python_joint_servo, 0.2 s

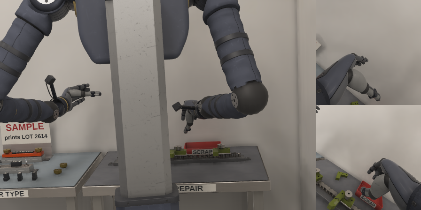R joints -31 11 -8 112 13 -6 3, 410 -162 140, 57 24 -78, 80 4 60, 29, tips 15 17 124, 15 78 126, 6 44 74, -10 40 66, -22 39 60. L joints -16 37 -20 106 16 20 98, 457 159 278, 39 -92 6, -91 -40 -11, 96, tips 15 12 123, 21 -106 124, 4 -106 125, -13 -107 122, -28 -104 102. Torso joints 930. Camera -1419 22 527, 98 -5 -17, -6 -100 -6
right.servo_j([-0.537, 0.198, -0.143, 1.958, 0.220, -0.097, 0.050])
right.gripper.move(0.029)
right.move_thumb(0.015, 0.017, 0.124)
right.move_index(0.015, 0.078, 0.126)
right.move_middle(0.006, 0.044, 0.074)
right.move_ring(-0.010, 0.040, 0.066)
right.move_little(-0.022, 0.039, 0.060)
left.servo_j([-0.279, 0.641, -0.344, 1.849, 0.275, 0.346, 1.713])
left.gripper.move(0.096)
left.move_thumb(0.015, 0.012, 0.123)
left.move_index(0.021, -0.106, 0.124)
left.move_middle(0.004, -0.106, 0.125)
left.move_ring(-0.013, -0.107, 0.122)
left.move_little(-0.028, -0.104, 0.102)
torso.move(0.930)

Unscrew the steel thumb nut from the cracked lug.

right.servo_j([-0.477, 0.165, -0.181, 1.961, 0.142, -0.226, -0.017])
right.gripper.move(0.028)
right.move_index(0.015, 0.077, 0.125)
right.move_little(-0.021, 0.039, 0.060)
